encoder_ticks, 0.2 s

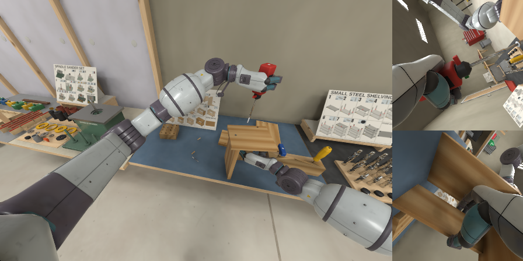R joints 62 59 -68 109 -114 -13 82, 744 -150 924, 98 18 0, -18 98 -2, 73, tips 22 9 154, 30 103 155, 6 103 154. L joints 88 21 -50 85 -48 52 37, 786 -181 1250, 50 -87 -4, 86 50 -11, 0, tips 13 -55 141, 27 -38 131, 8 -43 97. Torso joints 473. Base. Head 13 41. Camera 202 20 1443, 74 17 -66, 22 -98 0
2755,2717,1274,3289,748,1895,2978,73,22,9,154,30,103,155,6,103,154,3051,2283,1474,3011,1501,2635,2470,0,13,-55,141,27,-38,131,8,-43,97,473,0,0,2048,2193,2514

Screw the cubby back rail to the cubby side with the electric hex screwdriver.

2750,2717,1279,3290,752,1898,2972,58,25,53,145,29,75,151,6,88,151,3063,2254,1461,2992,1490,2619,2473,0,18,-76,132,27,-35,128,9,-39,93,473,0,0,2048,2192,2514
